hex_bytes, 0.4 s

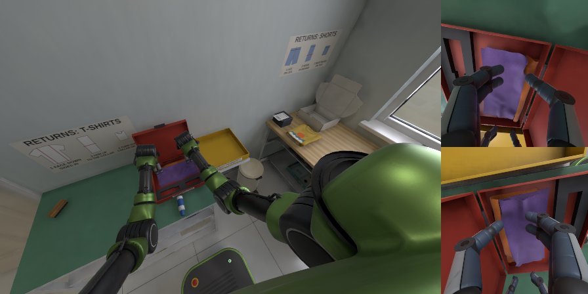R -206 747 569, 0 100 0, 37 0 -93, 36, tips 0 -27 146, 12 26 147, -12 26 147. L -374 748 489, 0 100 0, -49 0 87, 36, tips 0 27 145, 12 -25 146, -12 -26 146. Base. Camera 1615, 0 75 66, 100 0 0

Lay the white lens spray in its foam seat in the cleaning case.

8F58B372B7FC80091C9FD8007B880180084B80180084B8018C872D7268048007ABB89800800800800800800800800800800800800
